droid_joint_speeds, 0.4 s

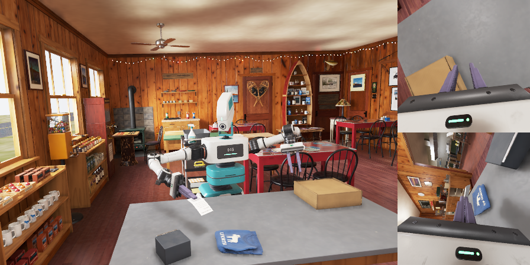R joints 77 80 -81 87 -33 20 27, 648 -416 182, 88 42 -24, -21 -12 -97, 0. L joints 122 51 -100 98 -82 85 19, 536 257 214, 36 -4 -93, -44 -89 -13, 36. Torso joints 256. Base. Camera 1840 -729 672, -95 28 -13, 29 96 -4

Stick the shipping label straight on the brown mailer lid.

[0.52, -0.17, -0.54, 0.28, -0.39, -0.16, 0.51, 1.00, -0.01, -0.07, -0.03, -0.27, 0.10, 0.08, -0.63, 0.72, -0.001, 0.000, 0.000, 0.000]
